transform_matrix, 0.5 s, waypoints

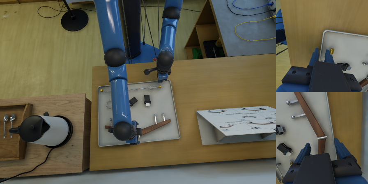R 648 -433 73, 9 17 -98, 87 -49 0, 81. L 457 -139 53, 1 0 -100, 86 -50 0, 24. Base. Camera 699 -437 897, -27 16 -95, 54 84 -2
right matrix: 0.477 0.874 0.091 0.648 0.857 -0.486 0.174 -0.433 0.196 -0.005 -0.981 0.073; gripper: 0.081
left matrix: 0.503 0.864 0.007 0.457 0.864 -0.503 0.004 -0.139 0.006 0.004 -1.000 0.053; gripper: 0.024
base: 0.000 0.000 0.000

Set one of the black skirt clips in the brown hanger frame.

right matrix: 0.469 0.878 0.093 0.649 0.859 -0.478 0.182 -0.429 0.205 -0.006 -0.979 0.069; gripper: 0.061
left matrix: 0.875 0.477 0.089 0.473 0.475 -0.879 0.038 -0.183 0.096 0.009 -0.995 0.082; gripper: 0.057
